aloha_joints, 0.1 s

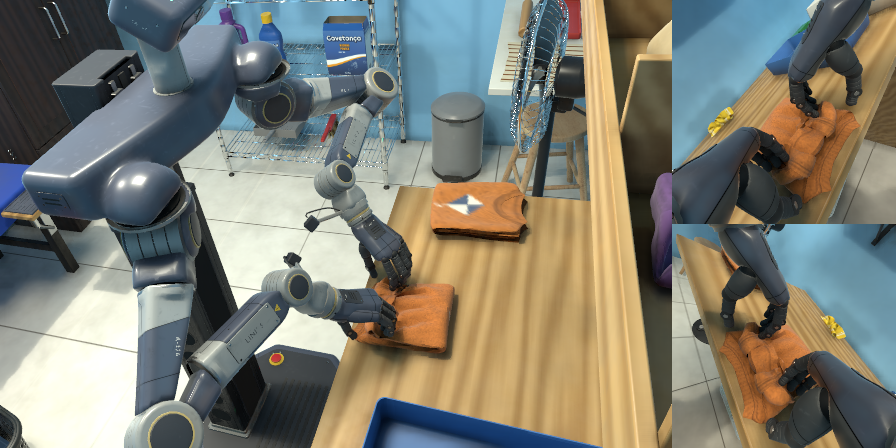R joints 65 59 -122 129 17 -55 47, 348 -72 39, 8 6 -99, 80 59 10, 45, tips 15 17 124, 21 77 126, 4 77 125, -13 78 122, -27 80 109. L joints 51 68 -125 129 8 -62 74, 349 61 41, 10 -6 -99, -87 49 -11, 45, tips 15 -17 125, 21 -77 126, 4 -77 125, -13 -77 122, -27 -79 109. Torso joints 555. Base. Camera 605 -729 922, -30 70 -65, 95 30 -12
[0.884, 1.187, -2.178, 2.254, 0.145, -1.084, 1.297, 0.47, 0.015, -0.017, 0.125, 0.021, -0.077, 0.126, 0.004, -0.077, 0.125, -0.013, -0.077, 0.122, -0.027, -0.079, 0.109, 1.132, 1.038, -2.132, 2.246, 0.290, -0.963, 0.825, 0.47, 0.015, 0.017, 0.124, 0.021, 0.077, 0.126, 0.004, 0.077, 0.125, -0.013, 0.078, 0.122, -0.027, 0.080, 0.109, 0.555, 0.000, 0.000, 0.000]

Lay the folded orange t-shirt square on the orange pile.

[0.868, 1.210, -2.144, 2.255, 0.209, -1.092, 1.282, 0.47, 0.015, -0.017, 0.125, 0.021, -0.077, 0.126, 0.004, -0.077, 0.125, -0.013, -0.077, 0.122, -0.027, -0.079, 0.109, 1.101, 1.054, -2.091, 2.248, 0.343, -0.993, 0.819, 0.47, 0.015, 0.017, 0.124, 0.021, 0.077, 0.126, 0.004, 0.077, 0.125, -0.012, 0.078, 0.122, -0.028, 0.080, 0.109, 0.555, 0.000, 0.000, 0.000]
